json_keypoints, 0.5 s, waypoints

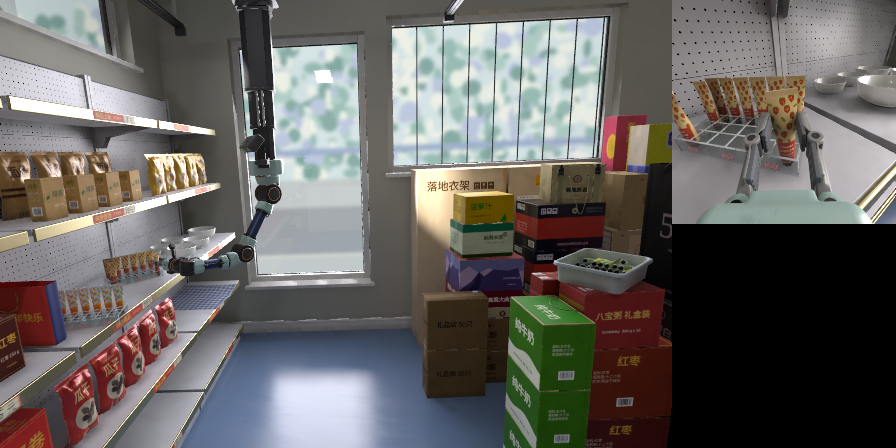R 195 -568 1004, -58 -82 3, -82 57 -4, 31. Base. Camera 2150 225 1517, -98 7 -19, 8 100 -4
{"arm": {"points": [263.6, -469.9, 1000.5, 215.5, -582.7, 1005.1, 173.6, -553.2, 1003.0]}, "base": [0.0, 0.0, 0.000]}

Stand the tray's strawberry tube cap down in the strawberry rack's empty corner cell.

{"arm": {"points": [263.5, -470.1, 997.1, 223.3, -588.4, 1001.8, 165.7, -547.9, 999.0]}, "base": [0.2, 0.1, 0.000]}
